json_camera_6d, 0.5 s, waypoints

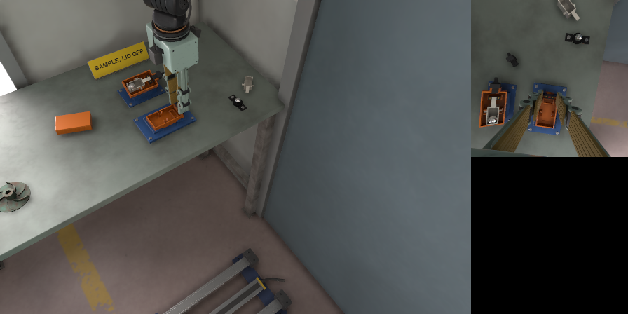R -168 -167 1068, -5 58 81, 60 67 -44, 37. Camera 835, 6 -58 -81
{"arm": {"position": [-0.168, -0.167, 1.068], "rotation": [0.801, -0.459, 0.384, 0.596, 0.671, -0.442], "gripper": 0.037}}

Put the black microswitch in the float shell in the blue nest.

{"arm": {"position": [-0.169, -0.167, 1.068], "rotation": [0.802, -0.458, 0.384, 0.595, 0.671, -0.443], "gripper": 0.023}}
